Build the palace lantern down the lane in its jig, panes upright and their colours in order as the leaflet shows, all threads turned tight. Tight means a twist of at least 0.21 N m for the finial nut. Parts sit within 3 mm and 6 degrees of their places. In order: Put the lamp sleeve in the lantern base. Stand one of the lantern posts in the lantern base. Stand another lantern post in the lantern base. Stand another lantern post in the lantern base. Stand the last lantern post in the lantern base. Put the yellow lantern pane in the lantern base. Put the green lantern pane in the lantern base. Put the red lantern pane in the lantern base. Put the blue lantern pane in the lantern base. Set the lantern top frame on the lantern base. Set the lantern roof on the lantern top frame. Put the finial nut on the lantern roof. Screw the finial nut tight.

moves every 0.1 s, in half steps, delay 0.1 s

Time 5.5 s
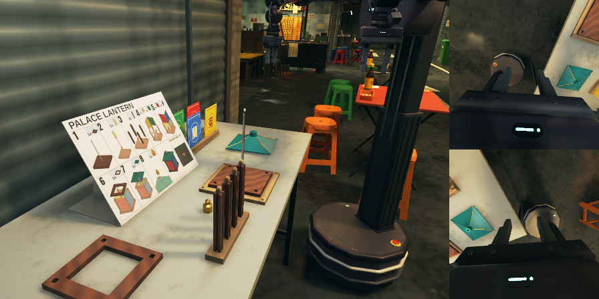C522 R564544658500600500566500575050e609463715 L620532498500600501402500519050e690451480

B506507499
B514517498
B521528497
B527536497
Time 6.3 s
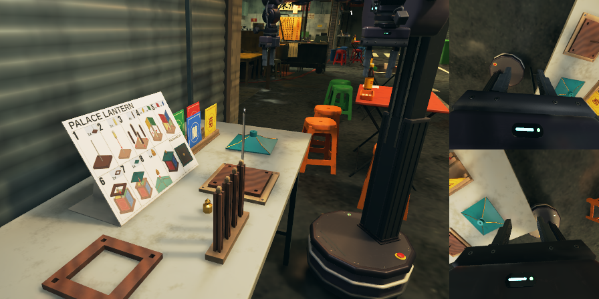C522 R554544630500600500567500574050e599463683 L608532469500600501402500521050e676451448

B536547495
B534544495
B530538496
B524531497
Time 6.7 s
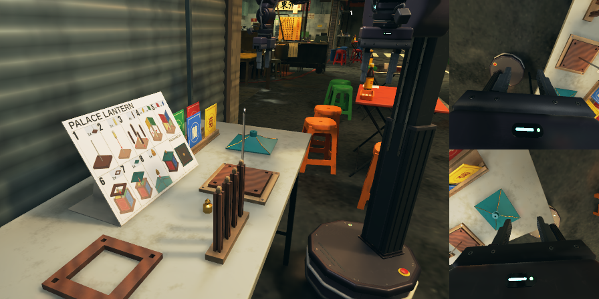C522 R546545609500600500569500573050e592463662 L597532446500600500403500523050e666451424

B517523498
B510514499
B504505499
B504501499
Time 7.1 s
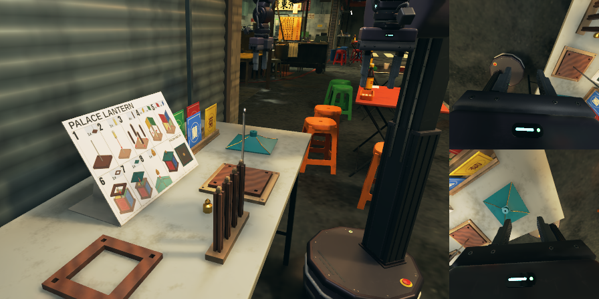C522 R542544598500600500569500572050e590463654 L593532436500600501403500523050e662451416

B510501499
B517503499
B524505498
B530507497
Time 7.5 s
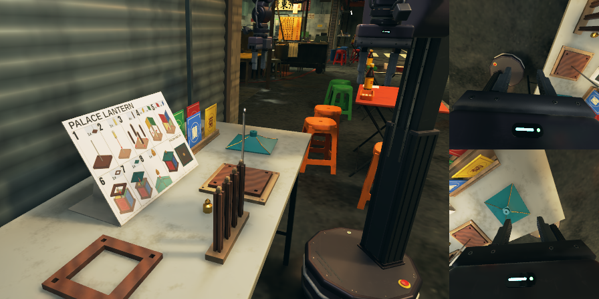C522 R538544599500600499569501572050e583463650 L588531436500600500403500523050e654451413

B535508496
B539508496
B542508496
B544509495
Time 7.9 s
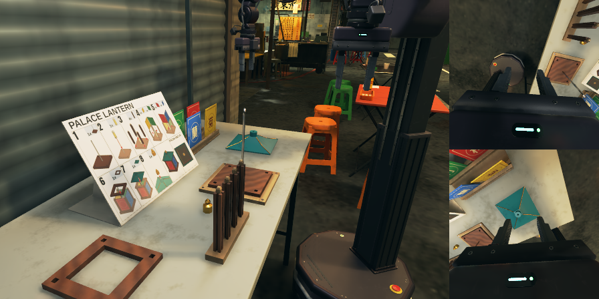C522 R523544591500600500570500571050e569463644 L571532427500600500403500525050e638451405

B546509495
B547509495
B547510495
B546510495
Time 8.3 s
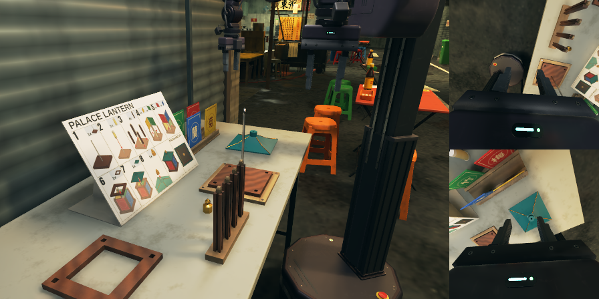C522 R505545584500600500571500570050e552463635 L551532420500600500403500526050e617451396

B544509496
B541508496
B537508496
B533507496
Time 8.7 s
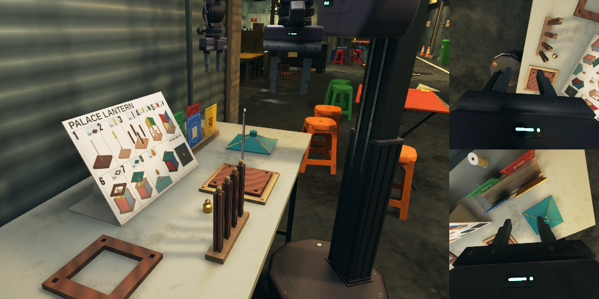C522 R488545576500600500572500569050e537463628 L532532412500600500404500527050e599451387

B528506497
B522504498
B516503499
B510502499
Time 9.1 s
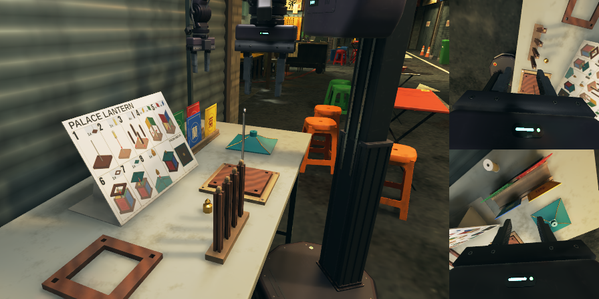C522 R478545572500600500573500569050e528463624 L520532407500600500404500528050e588451383

hold
hold
hold
hold
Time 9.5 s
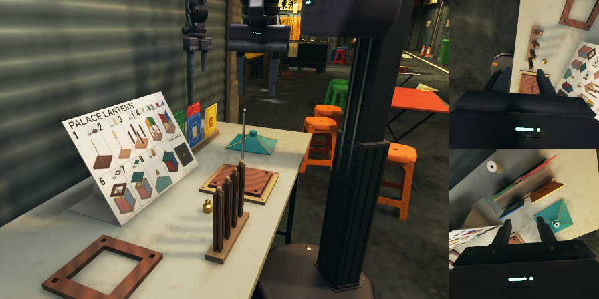C522 R477544572500600500573500569050e527463624 L519532407500600500404500528050e587451383

hold
hold
R500504500 L500504500
R504512501e497516497 L504514501e496514501
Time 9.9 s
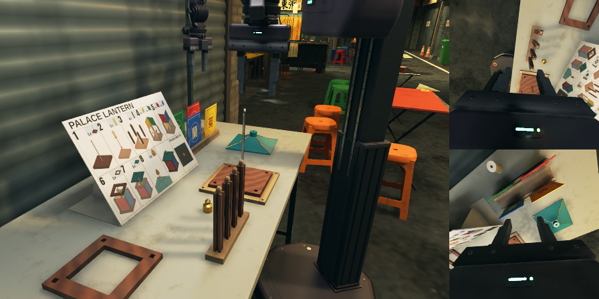C522 R477545572500600500573500569050e527463624 L518532407500600500404500528050e587451383

R506526502e497530497 L506526500e496530501
R506540502e495538496 L506540500e496536501
R502544501e495538496 L502544501e493536502
R500544500e495542496 L500542500e493540502
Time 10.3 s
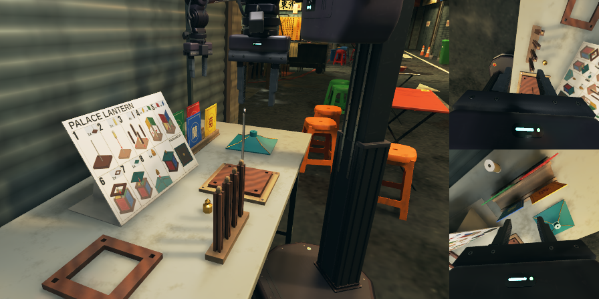C522 R477552572500600500573500569050e527470624 L519540407500600500404500528050e587459383

R500542500e495544496 L500542500e496542501
R502540501e497542497 L504540501e496542501
R504536501e497538497 L504536501e496538501
R504534501e497538497 L504534501e495536502
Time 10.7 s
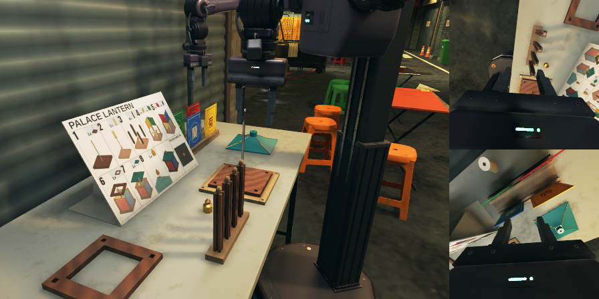C522 R477562572500600500573500569050e527480624 L519549407500600500404500528050e587468383

R503538499e495542496 L502538501e493540502
R502542501e495544496 L502542501e493542502
R502540501e495544496 L502540501e496542501
R502530501e497540497 L502530501e496540501
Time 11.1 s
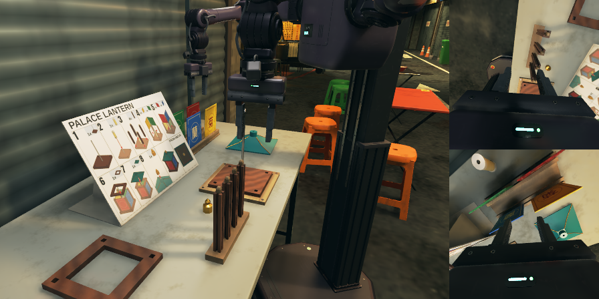C522 R477571572500600500573500569050e527489624 L519558407500600500404500528050e587478383

R502516501e497528497 L504518499e495526502
hold
L502498501
hold
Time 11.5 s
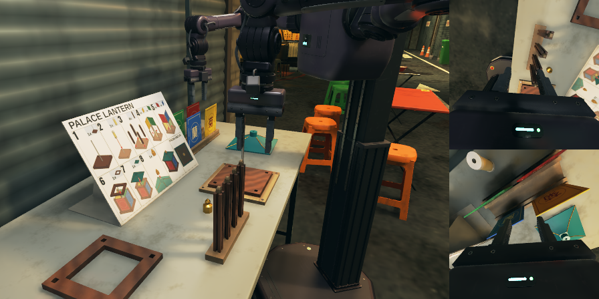C522 R477574572500600500573500569050e527493624 L519562407500600500404500528050e587481383

hold
hold
R497502503497508497500
R489502507490516492514e493490495
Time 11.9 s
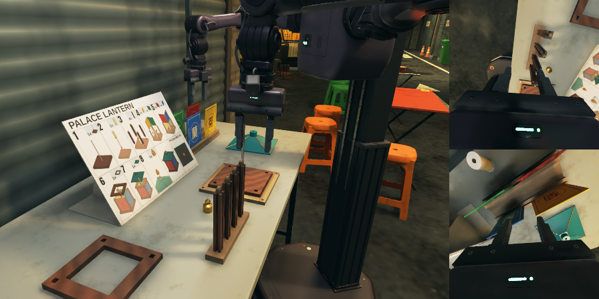C522 R476574572501600499574500567050e527493624 L519562407500600500404500528050e587481383

R473504511481530487500e493478491
R458504517472546484500e489480490 Le492498504
R444506520462560482500e493498495
R430504524455568484500
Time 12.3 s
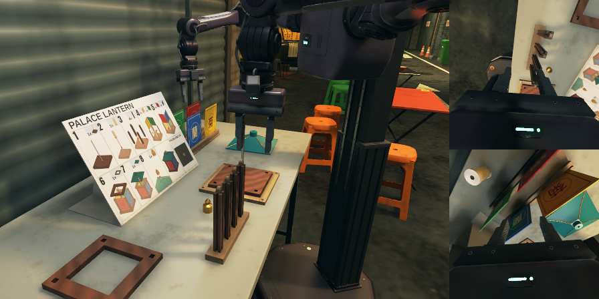C522 R467576575509597476592501538064e526490623 L519562407500600500404500528050e587480383

R425504526451570489500
R423506525448572496500
R425514524452568504500
R432524522457562508500
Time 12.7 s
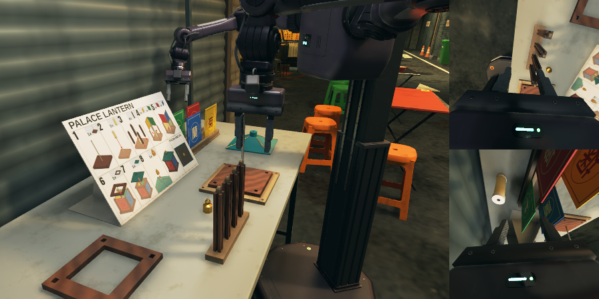C522 R449578581491580441599500485064e529496625 L518562407500600500404500528050e587480383

R449544518465550509500
R466560513475538510500
R483554505484524509500
R496536501492512505500
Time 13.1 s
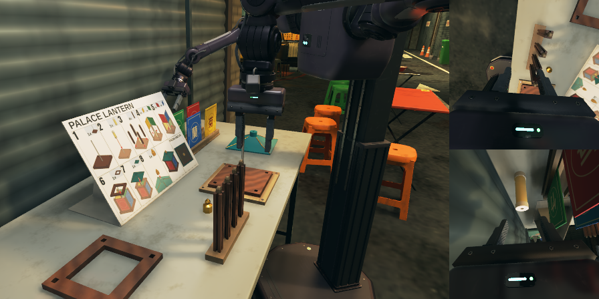C522 R441589584468566432590499457064e533505627 L518562407500600500404500528050e587480383

R501518498
hold
hold
hold
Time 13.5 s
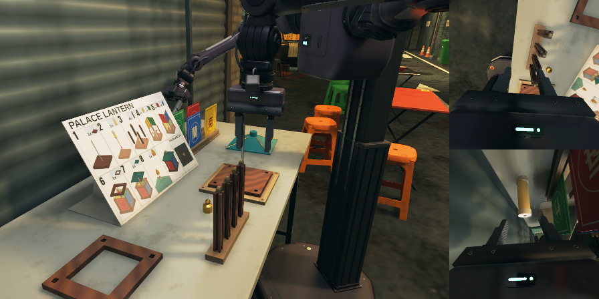C522 R440592584466564431590500455064e534506627 L519562407500600500404500528050e587480383

hold
hold
R497512490
R492528480
R488542468
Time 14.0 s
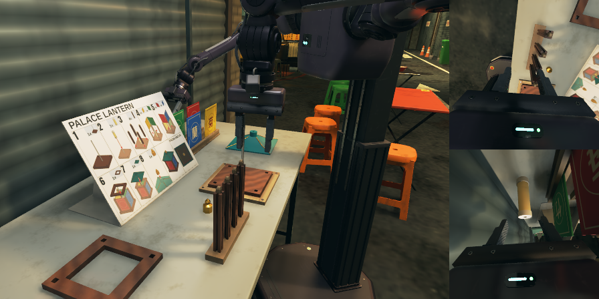C522 R439595582466564431590500456064e532509625 L519562407500600500404500528050e587480383

R486552463
R485558460
R484556462
R487546470
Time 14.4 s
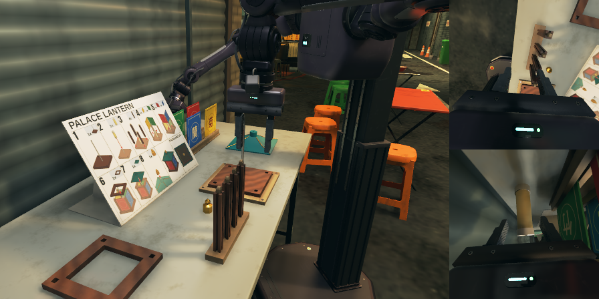C522 R435608574466564431590499456064e525517616 L518562407500600500404500528050e587480383

R492532480
R499516491
hold
hold
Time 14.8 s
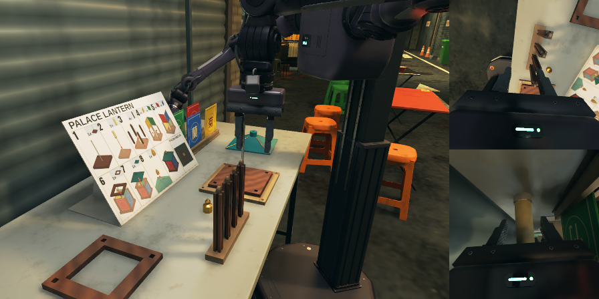C522 R434612571466564431590500456064e523521612 L519562407500600500404500528050e587480383

R503496499500502500460
R501498498500502500460
R503498499500500500460
hold
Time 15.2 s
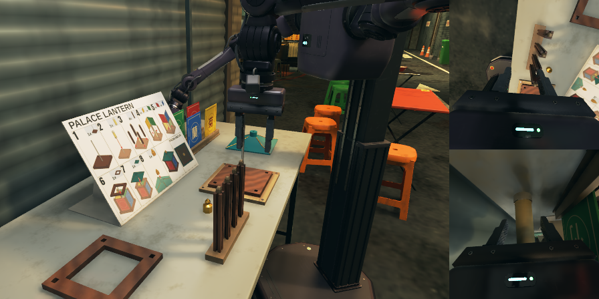C522 R434612571466564432589500455064e523521612 L519562407500600500404500528050e587480383

hold
R502498501500500500460
R502498501500500500465
hold
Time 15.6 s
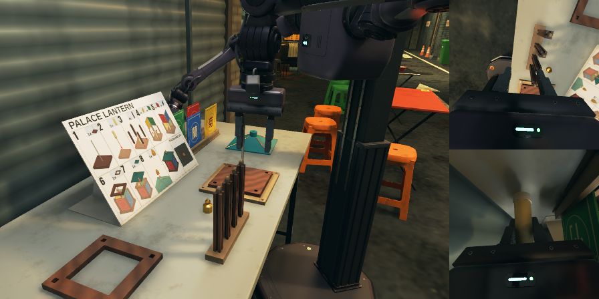C522 R434612571466564432589500455030e523520612 L519562407500600500404500528050e587480383

hold
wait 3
R503482499
R503462499
R505430498
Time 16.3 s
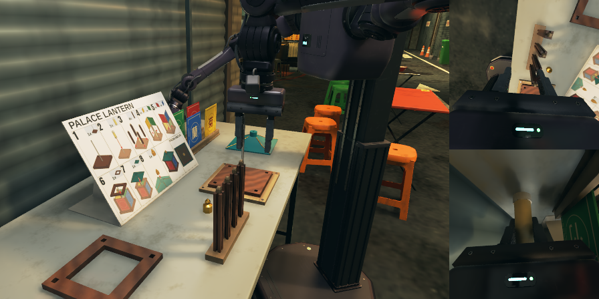C522 R434610571466565432589500455029e524518615 L518562407500600500404500528050e587480383

R508404495500498500500
R516388486500494500500
R527386473500492500500
R538394459500492500500
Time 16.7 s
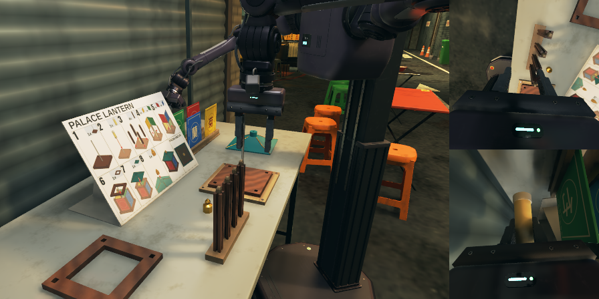C522 R436589569467565431590500457029e530507624 L519562407500600500404500528050e587480383

R548402445500490500500e525458526
R560416434498488499500
R567430426498488499500
R574444418500488500500
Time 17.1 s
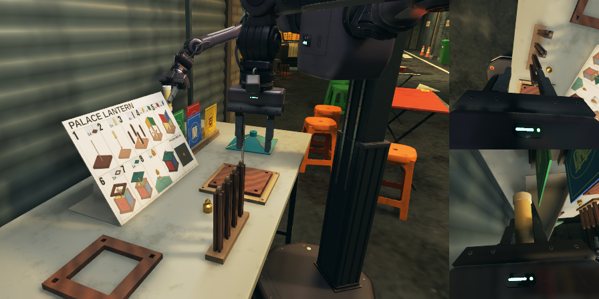C522 R447569556472565429593500464029e537499630 L519562407500600500404500528050e587480383

R575454415500486500500
R578460413500486500500
R577462415500486500500
R577460415498486499500
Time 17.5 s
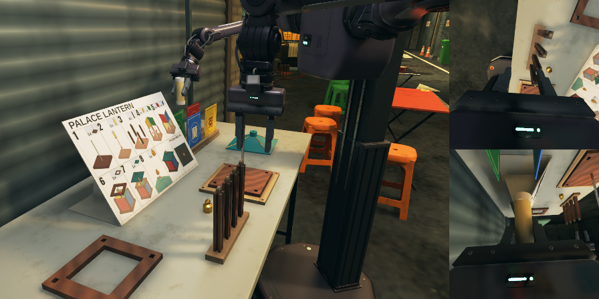C522 R464559537479565427596500473029e539498632 L519562407500600500404500528050e587480383

R580462414498486499500
R580462414500486500500
R578460413500486500500e470498483
R578460413500486500500
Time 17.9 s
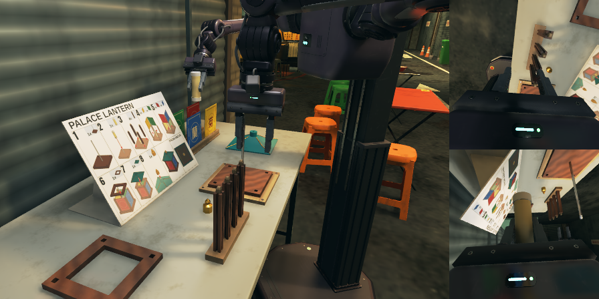C522 R481551518487565425599500483029e535498629 L519562407500600500404500528050e587480383

R577462415500486500500
R579462416500486500500
R579462416497486501500
R579466416497488501500
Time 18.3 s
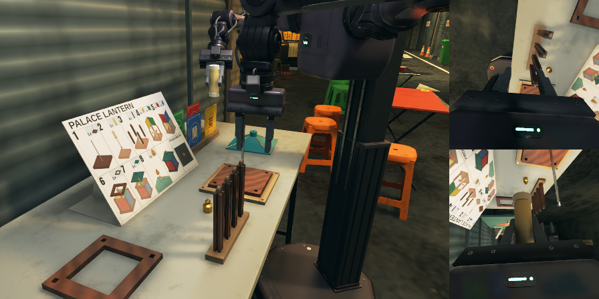C522 R498542498495565424600500494029e525499621 L519562407500600500404500528050e587480383

R579474416500488500500e435500434
R573486422500488500500
R562500435500488500500
R540516461
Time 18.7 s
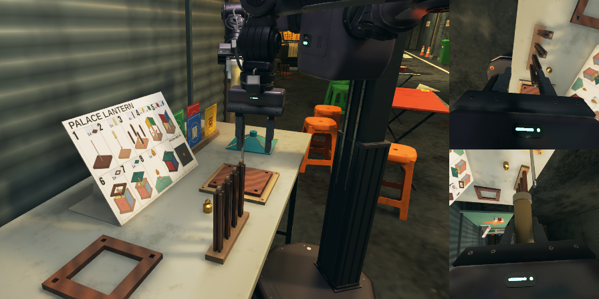C522 R515538480502565424600500503029e512500606 L519562407500600500404500528050e587480383

R518524485500498500500
R509516499
hold
hold
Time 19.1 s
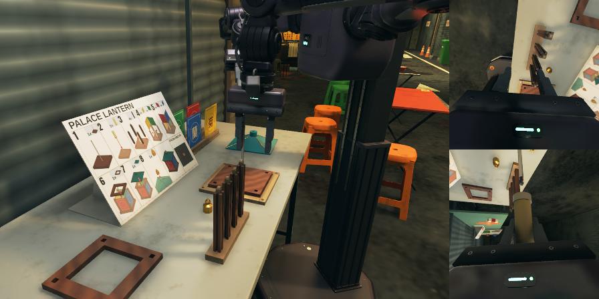C522 R519542476504565424600500505029e510502603 L519562407500600500404500528050e587480383

hold
hold
hold
R501498504
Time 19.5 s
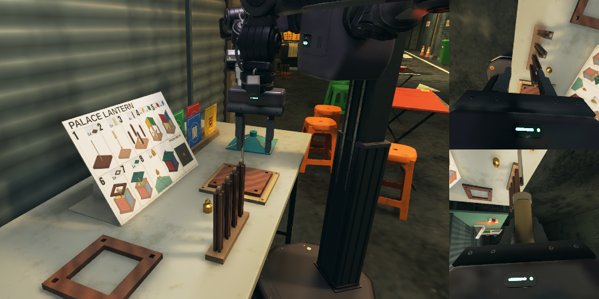C522 R519542476504565424600500505029e510502603 L519562407500600500404500528050e587480383

hold
R501498504
hold
hold
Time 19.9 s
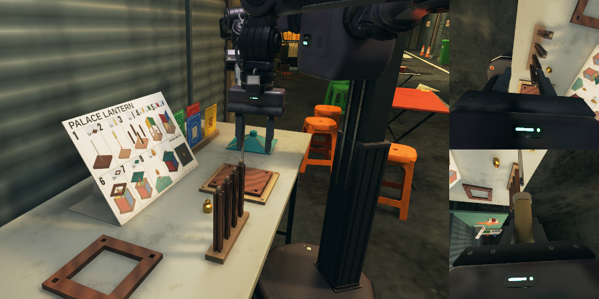C522 R518542476504565424600500505029e511502604 L519562407500600500404500528050e587480383

hold
R503510503
R502520505
R502524505498500499500
R502526505
